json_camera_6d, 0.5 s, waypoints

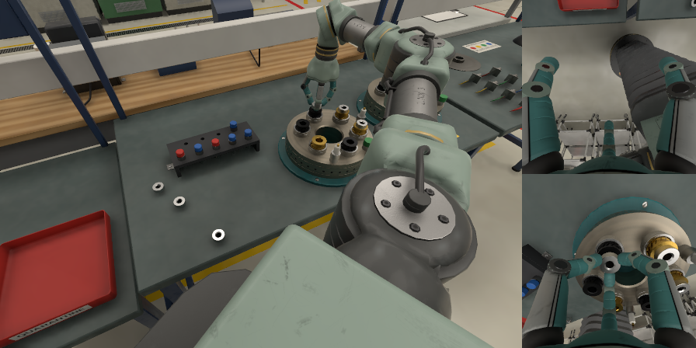R 178 -227 801, 0 66 76, 77 48 -42, 25, tips 0 -20 145, 19 12 146, -16 10 146. L -342 131 176, 0 66 75, 60 -60 53, 142, tips 0 82 147, 71 -41 147, -71 -41 147. Base. Head -53 49. Camera 583, 0 -66 -75
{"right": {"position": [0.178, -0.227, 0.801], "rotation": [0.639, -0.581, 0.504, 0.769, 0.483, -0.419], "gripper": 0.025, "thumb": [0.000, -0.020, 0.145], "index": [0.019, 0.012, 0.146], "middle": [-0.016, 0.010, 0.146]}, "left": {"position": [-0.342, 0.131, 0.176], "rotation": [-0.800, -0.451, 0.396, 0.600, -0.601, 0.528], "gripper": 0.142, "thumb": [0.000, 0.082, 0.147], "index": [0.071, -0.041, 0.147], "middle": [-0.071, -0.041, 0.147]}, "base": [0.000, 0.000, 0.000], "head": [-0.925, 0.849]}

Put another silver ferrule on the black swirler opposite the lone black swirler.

{"right": {"position": [0.179, -0.221, 0.810], "rotation": [0.841, -0.408, 0.354, 0.541, 0.633, -0.554], "gripper": 0.010, "thumb": [0.000, 0.007, 0.128], "index": [-0.018, -0.010, 0.118], "middle": [0.019, -0.009, 0.118]}, "left": {"position": [-0.342, 0.131, 0.176], "rotation": [-0.800, -0.452, 0.395, 0.600, -0.602, 0.527], "gripper": 0.142, "thumb": [0.000, 0.082, 0.147], "index": [0.071, -0.041, 0.147], "middle": [-0.071, -0.041, 0.147]}, "base": [0.000, 0.000, 0.001], "head": [-0.925, 0.849]}
